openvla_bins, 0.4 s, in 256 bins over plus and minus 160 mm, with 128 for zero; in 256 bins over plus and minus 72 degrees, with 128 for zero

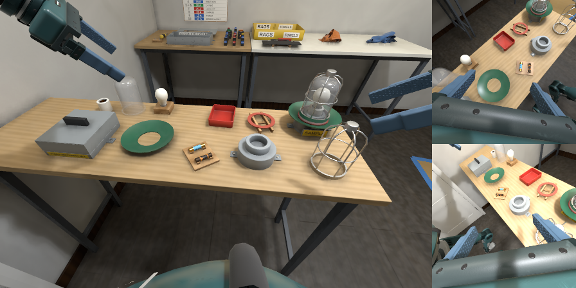R 251 -54 281, -67 23 70, 55 -49 68, 110. L -216 -176 386, 50 30 81, 44 72 -54, 110. Base. Head 7 42. Camera 406, 0 -74 -67

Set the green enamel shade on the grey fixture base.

115 91 178 121 153 138 255 150 147 144 141 104 140 255 128 128 128 128 128
